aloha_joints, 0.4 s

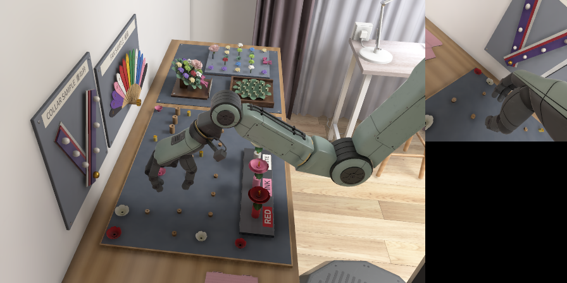R joints -27 21 99 2 -82 -3, 623 306 98, 2 1 -100, 86 51 2, 47, tips 20 23 149, 31 89 150, 8 89 150, -13 49 79. Torso joints 619. Base. Camera 204 868 809, 37 -68 -63, -86 -50 4
[-0.469, 0.368, 1.725, 0.039, -1.430, -0.054, 0.41, 0.020, 0.023, 0.149, 0.031, 0.089, 0.150, 0.008, 0.089, 0.150, -0.013, 0.049, 0.079, 0.619, 0.000, 0.000, 0.000]

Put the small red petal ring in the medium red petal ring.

[-0.570, 0.521, 1.405, -0.023, -1.250, 0.037, 0.41, 0.020, 0.023, 0.149, 0.031, 0.089, 0.150, 0.008, 0.089, 0.150, -0.013, 0.048, 0.079, 0.619, 0.000, 0.000, 0.000]
